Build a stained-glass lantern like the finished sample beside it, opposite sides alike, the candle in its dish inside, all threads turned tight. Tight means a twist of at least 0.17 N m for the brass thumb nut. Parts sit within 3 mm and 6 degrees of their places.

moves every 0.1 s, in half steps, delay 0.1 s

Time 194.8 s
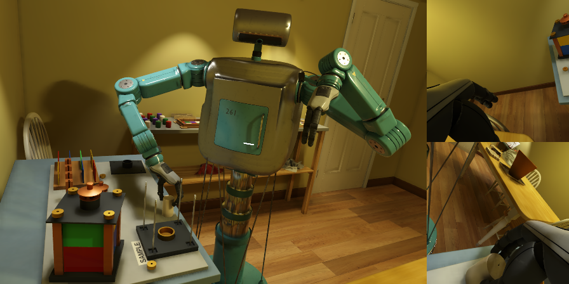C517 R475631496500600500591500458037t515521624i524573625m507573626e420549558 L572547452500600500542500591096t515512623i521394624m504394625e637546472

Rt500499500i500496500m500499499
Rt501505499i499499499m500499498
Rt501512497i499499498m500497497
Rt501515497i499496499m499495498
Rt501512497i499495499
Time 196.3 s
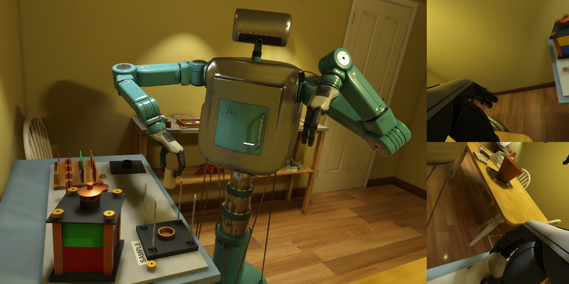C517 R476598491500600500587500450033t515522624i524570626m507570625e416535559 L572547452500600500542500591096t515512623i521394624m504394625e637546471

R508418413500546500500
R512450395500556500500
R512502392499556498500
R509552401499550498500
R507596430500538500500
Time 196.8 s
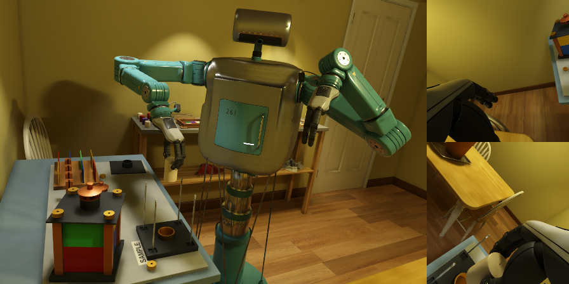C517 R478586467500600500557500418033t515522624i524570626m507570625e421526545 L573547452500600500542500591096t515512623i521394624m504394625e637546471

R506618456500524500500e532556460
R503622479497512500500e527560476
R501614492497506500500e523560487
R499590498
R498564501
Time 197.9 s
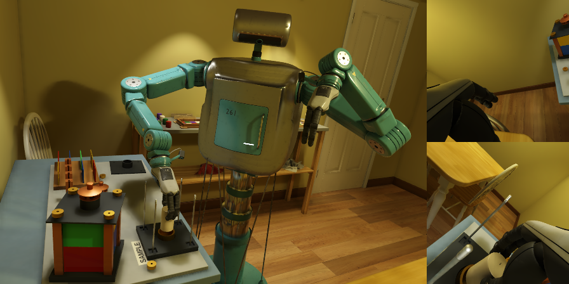C517 R480620458500600500543500410033t515522624i524570626m507570625e431545535 L572547452500600500542500591096t515512623i521394624m504394625e637546471

R499518498
R500518500
R501518502
R500516500
R500516500
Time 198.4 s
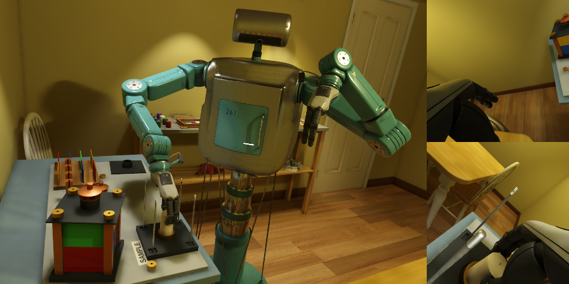C517 R479625458501600500543500410033t515522624i524570626m507570625e432547535 L572547452500600500542500591096t515512623i521394624m504394625e637546471

R500516500
R500510500
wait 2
Rt500506499i499496499m500497499
Rt501500500i500499500m500499500
Rt500499500i500501500m500501500
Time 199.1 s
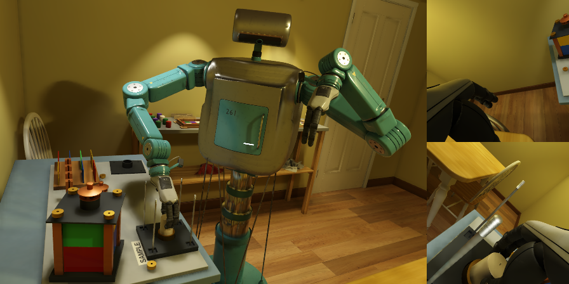C517 R479628458501600500543500410034t515521624i524570626m507570625e433549535 L572547452500600500542500591096t515512623i521394624m504394625e637546471

R498496501t500499500i500502500m500502500
R498478501t500499500i500503500m500503500
R499456498t500498500i500503500m500503500
R497430500499502498500t500496500i500504500m500504500e479458507
R488408502500508500500t500497500i500504500
R470398504500518500500t500499500
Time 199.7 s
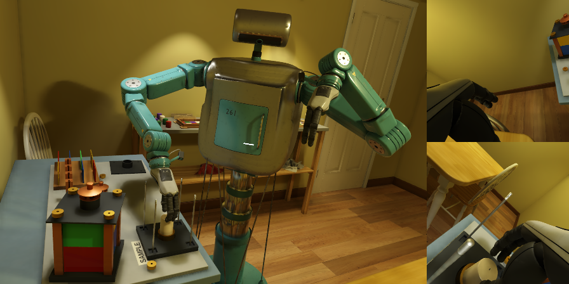C517 R479619458501600499542499409041t515518624i524574626m507575626e430544536 L572547452500600500542500591096t515512623i521394624m504394625e637546471

R450400505500528500500
R428414507500540500500
R411432508502552499500e471462540
R397450510502560499500
R390466511501564502500
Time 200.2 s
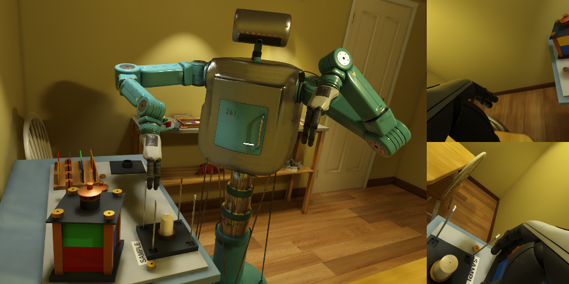C517 R464595459501600499513499401045t515517624i524577626m507576626e422532544 L572547452500600500542500591096t515512623i521394624m504394625e637546471

R385480512501566502500
R384490513501568502500
R384498513500568500500e493496516
R384502513500566500500e496494508
R382506511501566502500
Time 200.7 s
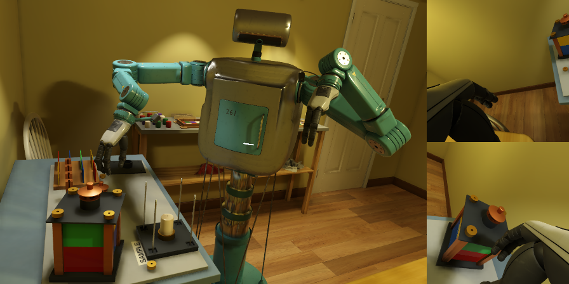C517 R433590462501600500453500412045t515517624i524577626m507576626e418530552 L572547452500600500542500591096t515512623i521394624m504394625e637546471

R387514510501566502500
R397524510500560503500
R414532509500550503500
R447540505501532502500
R477538501500514500500
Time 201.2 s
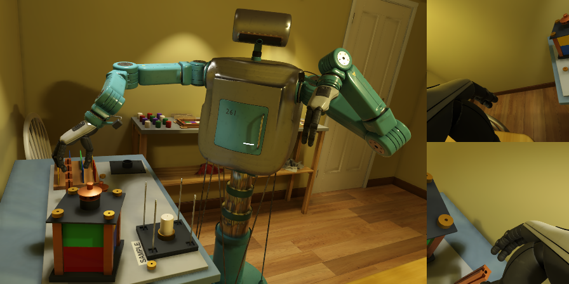C517 R404594465500600500413500451045t515517624i524577626m507576626e419532550 L572547452500600500542500591096t515512623i521394624m504394625e637546471

R496526501
hold
hold
hold
R502522499t500505500i500494499m500494499
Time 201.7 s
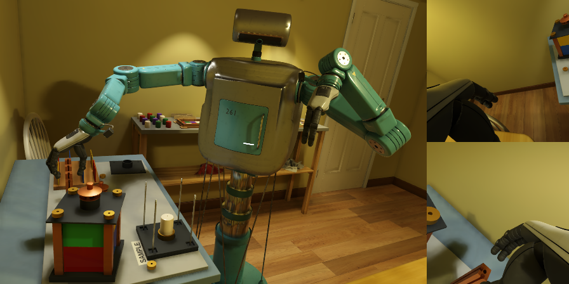C517 R401600465500600500410500457045t515517624i524577626m507576626e420535548 L572547452500600500542500591096t515512623i521394624m504394625e637546471

R500542497e507510489
R500544497501500502500t500505500i500494500m500495500e510514490
R502534499t500504500i500496500m500496500e508514491
R501522502t500504500i500496500m500496500
Rt500504500i500495500m500495500
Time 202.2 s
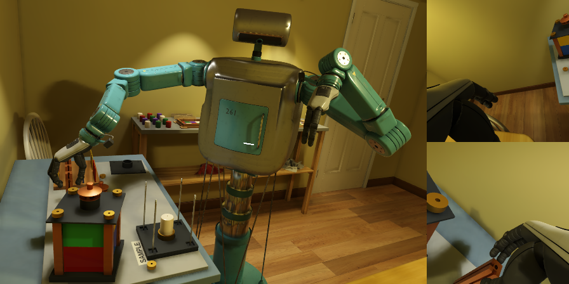C517 R402608465499600501410500457033t515522624i524570625m507570625e422538546 L572547452500600500542500591096t515512623i521394624m504394625e637546472

Rt500504500i499495500m500495500
Rt500504500i499495500m500495500
Rt500504500i500495500m500495500
Rt500504500i500495500m500495500
Rt500504500i500495500m500495500
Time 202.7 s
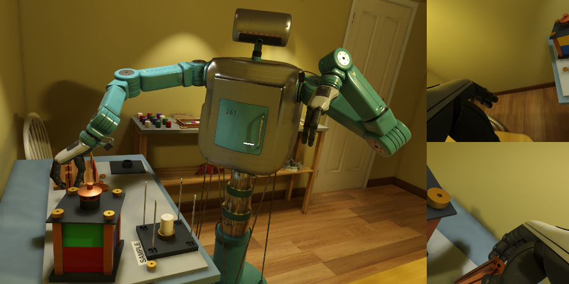C517 R402609465499600500410500457019t516528624i524563625m507562625e422539546 L572547452500600500542500591096t515512623i521394624m504394625e637546472

Rt500504499i500498499m500498499
R500496500t501514496i499495498m499495497
R500478500t502524491i498491496m499491495
R502456499t502526491i498488496m499489495
R517432499t502525491i498487496m499488495
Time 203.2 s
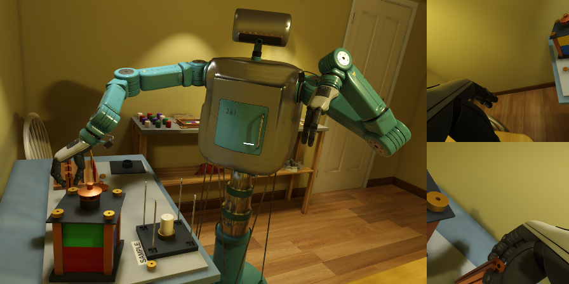C517 R402606465499600500410500456014t516531624i524561625m506560625e422538546 L572547452500600500542500591096t515512623i521394624m504394625e637546472

R536418499
R558416499i498487495
R578422498e501462492
R590426499e506462482
R592426499e511466475
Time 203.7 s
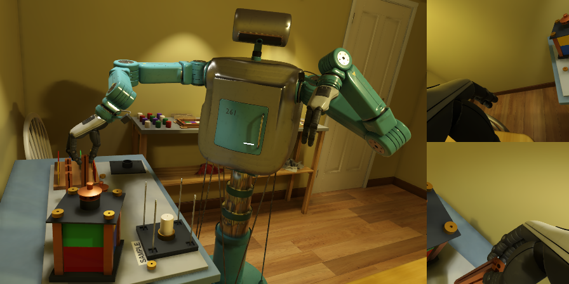C517 R416585465499600500410499457014t515531624i524560625m506560625e420529547 L572547452500600500542500591096t515512623i521394624m504394625e637546472

R594428498e514468473
R594428498e520468465
R596430496e525468461
R596430496e533464455
R594434498e537464454
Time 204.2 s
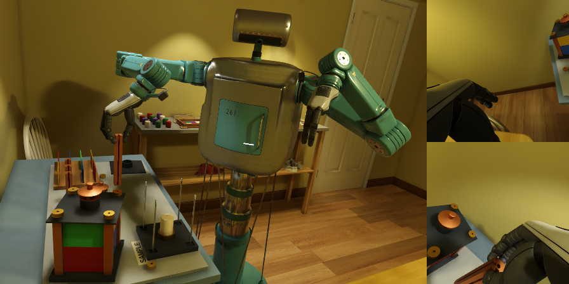C517 R441566465499600500410499457014t515531624i524560625m506560625e425521540 L572547452500600500542500591096t515512623i521394624m504394625e637546471

R590440499e539446460
R574462499e536448468
R554488500e529464479
R528516500e514490489
R507530499e503508495
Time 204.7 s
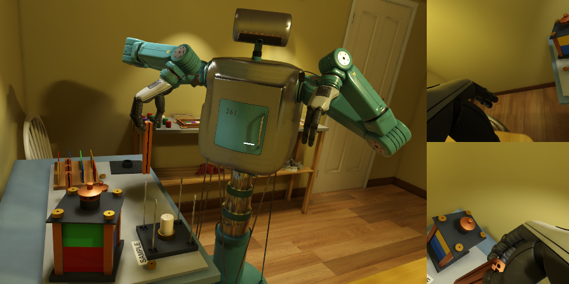C517 R460557465499600500410499457014t515531624i524560625m506560625e434509530 L573547452500600500542500591096t515512623i521394624m504394625e637546472

R497522500
hold
R501500502
hold
hold
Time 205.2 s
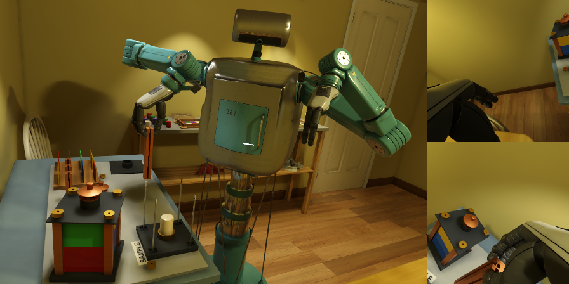C517 R460560465499600500410500457014t515531624i524560625m506560625e434511530 L572547452500600500542500591096t515512623i521394624m504394625e637546471

R499504498
R498508501
R498508501500502500500
R498508501
R500508500
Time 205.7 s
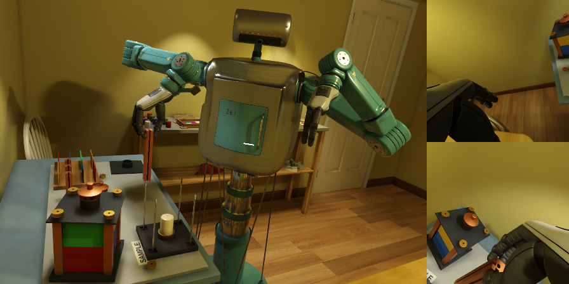C517 R460562465499600500410500457014t515531624i524560625m506560625e434511530 L572547452500600500542500591096t515512623i521394624m504394625e637546471

R500508500
R500508500
R500508500
R500508500
R500508500
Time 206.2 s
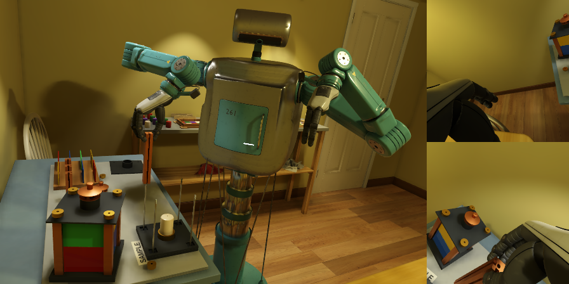C517 R460564465499600500410500457014t515531624i524560625m506560625e434513529 L572547452500600500542500591096t515512623i521394624m504394625e637546471

R500506500
hold
hold
hold
R500520500500498500500
R499546498
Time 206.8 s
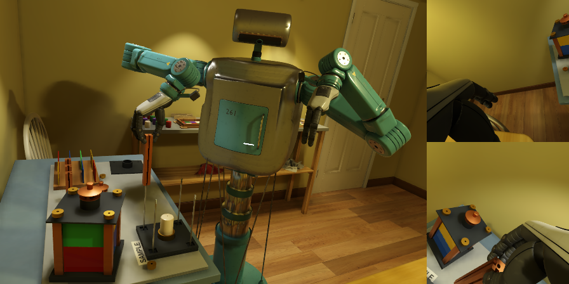C517 R460566465499600500410500457014t515531624i524560625m506560625e434513529 L572547452500600500542500591096t515512623i521394624m504394625e637546471

R499570498
R500586500e502540493
R501594502e502542496
R500594500e506546492
R500590500e508546494
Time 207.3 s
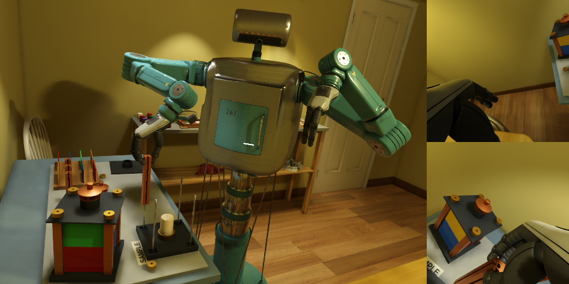C517 R460585465499600501410500457014t515531624i524560625m506560625e434523528 L572547452500600500542500591096t515512623i521394624m504394625e637546471

R500582500e507546496
R500560500e506532498
R501542502e504520499
R501528502
R500520500
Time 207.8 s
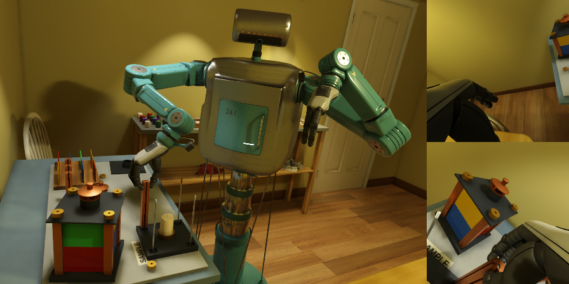C517 R460604465499600501410500457014t515531624i524560625m506560625e436533527 L572547452500600500542500591096t515512623i521394624m504394625e637546471

R500510500
hold
hold
R500500500t502513496i498493498m500494497
Rt500501500i500499500m500499500
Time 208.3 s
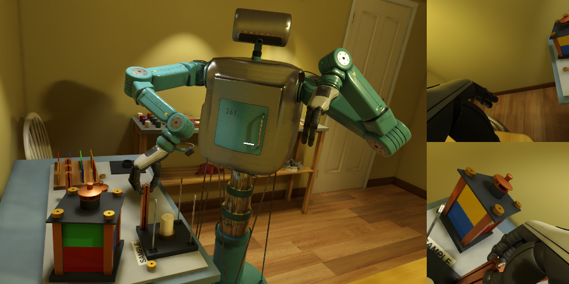C517 R460606465499600500410500457014t515531624i524560625m506560625e436534527 L572547452500600500542500591096t515512623i521394624m504394625e637546472

Rt500499500i500501500m500501500
R500496500t500499500i500502500m500502500
R500476500t500499500i500502500m500502500
R496452501t500498500i500503500m500503500
R472434513t500492500i500508500m500509500
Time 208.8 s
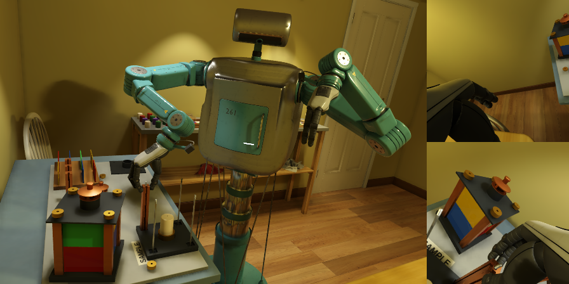C517 R460603464499600500410500457020t515528625i524563626m506563625e436533527 L572547452500600500542500591096t515512623i521394624m504394625e637546472

R442428524t500488500i500513500m500513500e454454545
R411446534t500491500m500511500e444460564
R391470543e439474584
R380486547502500499500t500499500e441486595
R379492548e451492595
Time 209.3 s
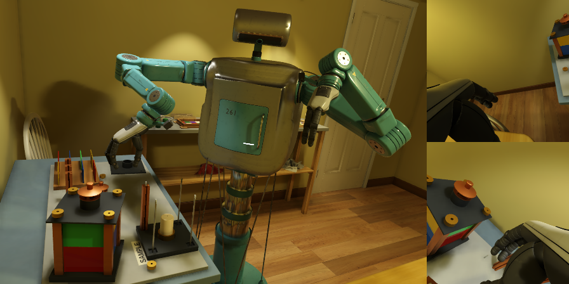C517 R439590473500600500410500456044t515517625i524576626m506576625e424524540 L572547452500600500542500591096t515512623i521394624m504394625e637546472

R379498548e462496589
R379500548e471498584
R379506548e477502582
R382512548e483506574
R389522545e490510560
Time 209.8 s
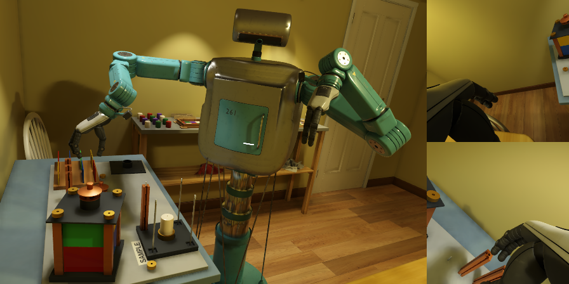C517 R406590485500600501410501456044t515517625i524576626m506576625e414523564 L572547452500600500542500591096t515512623i521394624m504394625e637546472

R402532539e494512544
R438540525e498514523
R473544512499500498500e499514506
R491528502
hold
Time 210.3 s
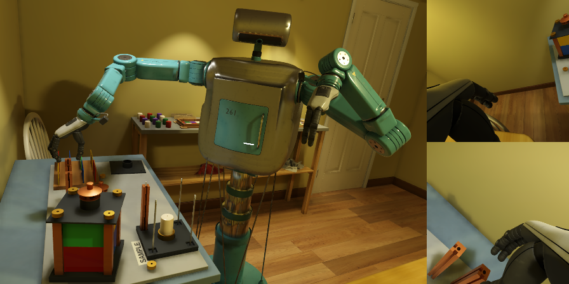C517 R389599492501600501410501456044t515517625i524576626m506576625e412527573 L572547452500600500542500591096t515512623i521394624m504394625e637546472

hold
hold
R502522499500502503500t500504500i500497500m500497500
R502542499t500506500i500494500m500495500
R502546499t500506500m500495500
R500536500t500505500i500494500m500495500
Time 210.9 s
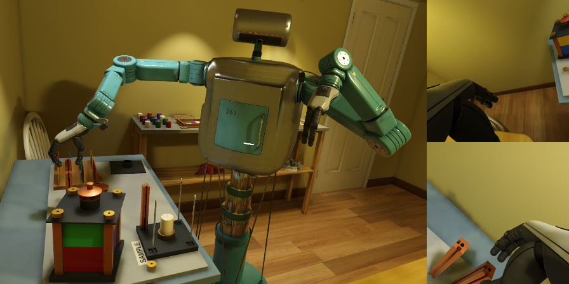C517 R389604492500600500410500457038t515520625i524573626m506574625e413529571 L572547452500600500542500591096t515512623i521394624m504394625e637546472

R500520500t500505500i500494500m500495500
Rt500505500i500494500m500495500
R500500500t500505500i500494500m500495500
Rt500505500i500494500m500495500
Rt500505500i500494500m500495500
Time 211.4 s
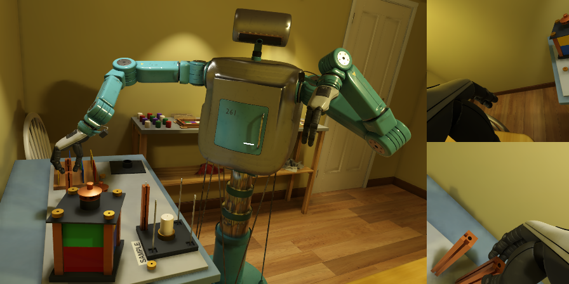C517 R389609492500600500410500457022t515528625i524564626m506566626e413531570 L572547452500600500542500591096t515512623i521394624m504394625e637546472

Rt500503500i499498500m500495500
Rt500502499i499497499m500499499
Rt501512497i499493498m500496498
R500498500t502522493i498489496m500492496
R500478500t503528489i497486495m500488495
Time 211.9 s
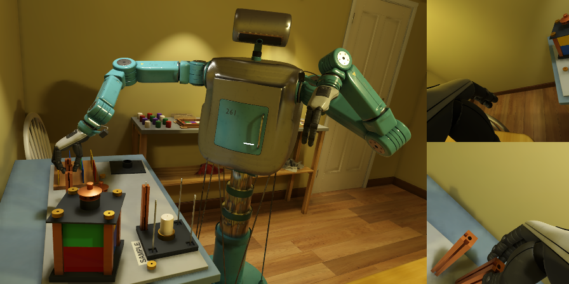C517 R389609492500600500410500457017t515530625i524560626m506562625e413531570 L572547452500600500542500591096t515512623i521394624m504394625e637546472

R500450500
R502420499i498485495m499487495
R503396497e497462518
R509384492500494500500e498458520
R518380488500490500500e499462511
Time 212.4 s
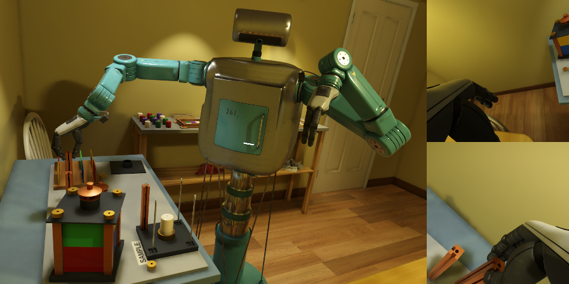C517 R389593492500600500410500457014t515532624i525560626m507562626e412525574 L572547452500600500542500591096t515512623i521394624m504394625e637546472

R530384480500484500500e501464502
R541388474502478499500e502464496
R555396463500470500500e506464485
R568410457500464500500e507468476
R580426447500458500500e509468467
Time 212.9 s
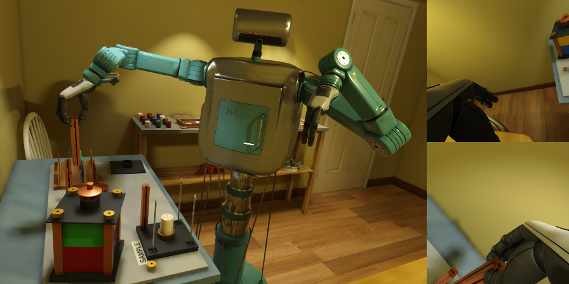C517 R398563486500600500419499442014t515532624i525560626m507562626e413516574 L572547452500600500542500591096t515512623i521394624m504394625e637546471

R588440440500452500500
R596456437500448500500
R600470436500446500500t505526490i496485494m499487494
R601482434502446499500
R602490432502444499500
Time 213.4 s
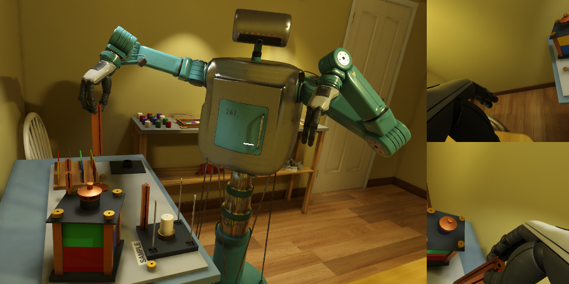C517 R423548470499600500452499412014t515532624i525560626m507562626e416509563 L572547452500600500542500591096t515512623i521394624m504394625e637546471

R602496432499444498500e526494432
R603500433499444498500e531494433
R603502433499444498500
R603504433499444498500
R600512433498446501500
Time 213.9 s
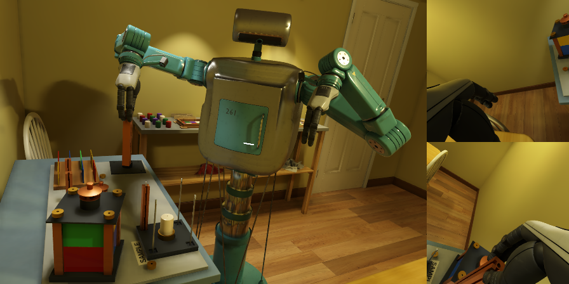C517 R450547453500600500502500400014t516532624i524560626m507561625e424508544 L572547452500600500542500591096t515512623i521394624m504394625e637546471

R594520438498450501500
R573534453499460498500
R547546472499474498500e527522467
R520548486498488501500e511520485
R505540496e500520497
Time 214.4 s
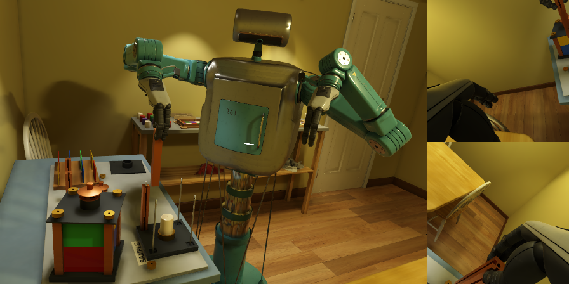C517 R472555439500600500541500409014t516532624i524560626m507561625e436515527 L573547452500600500542500591096t515512623i521394624m504394625e637546471

R500524500e497516500
Re498502501
R500500500
Rt502526490
hold
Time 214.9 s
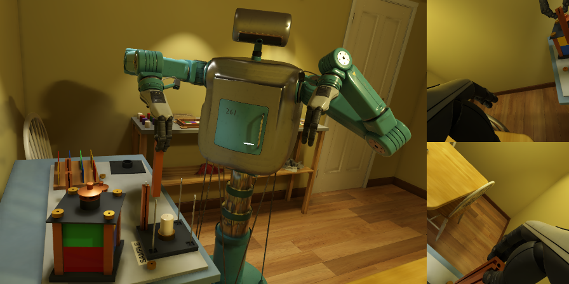C517 R473560438500600499542500409014t516532624i524560626m507561625e436517527 L572547452500600500542500591096t515512623i521394624m504394625e637546472

R503502500
R506504501
R506506501
R504506499
R502508499
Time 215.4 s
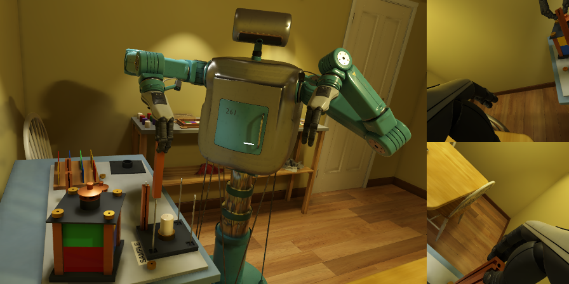C517 R474561438499600500542500409014t515532624i524560626m507561625e436518526 L572547452500600500542500591096t515512623i521394624m504394625e638546472

R500508500
R500508500
R500508500
R500510500
R500512500
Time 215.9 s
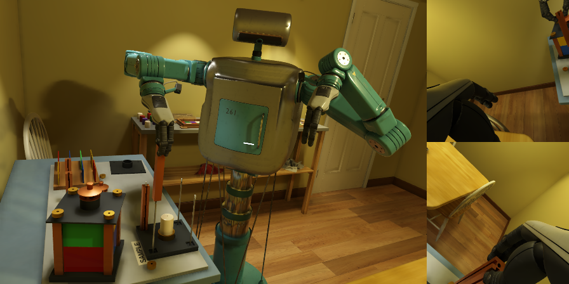C517 R474563438500600499542500409014t515532624i524560626m507561625e436519526 L572547452500600500542500591096t515512623i521394624m504394625e638546472

hold
hold
hold
R497522503499502496500
R493546504498506494500
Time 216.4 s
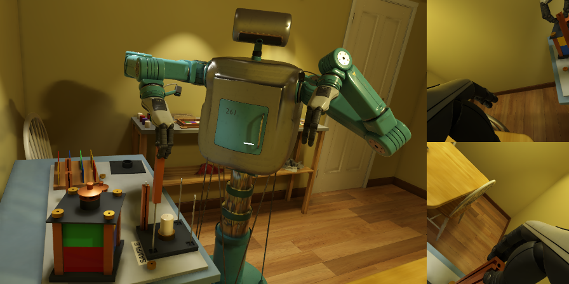C517 R474565438500600499542499409014t515532624i524560626m507561625e436519526 L572547452500600500542500591096t515512623i521394624m504394625e638546472

R493572504
R496584501
R500594500e503542500
R502594499e507542496
R500590500e509544498
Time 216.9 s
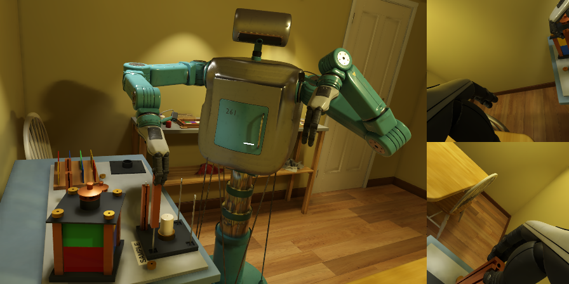C517 R473587438502600499540498408014t515532624i524560626m507561625e435529527 L572547452500600500542500591096t515512623i521394624m504394625e637546472

R498584501e510542500
R500562500
R501542502
R501528502
R500520500
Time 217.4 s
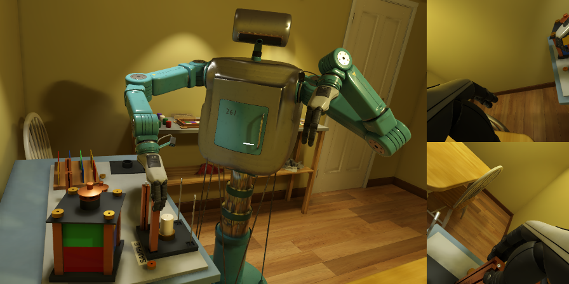C517 R473604439502600499540498408014t515532624i524560626m507561625e438539527 L572547452500600500542500591096t515512623i521394624m504394625e637546471

R500510500
R500502500
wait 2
Rt502513496i499492497m499493497
Rt500499500i500499500m500499500
R500498500i500501500m500501500
R500496500t500499500i500502500m500502500
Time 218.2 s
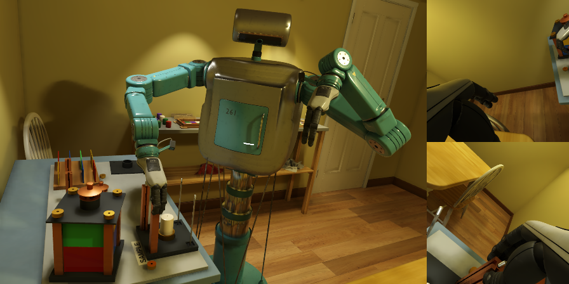C517 R473606439502600498540498408016t515530624i524561626m507561625e438541526 L572547452500600500542500591096t515512623i521394624m504394625e637546471

R500476500t500499500i500502500m500502500
R496454501t500498500i500503500m500503500
R475436513t500493500i499509500m500508500
R448432528t500488499i500513499m500512499e457460536
R419446543500498500500e446468555
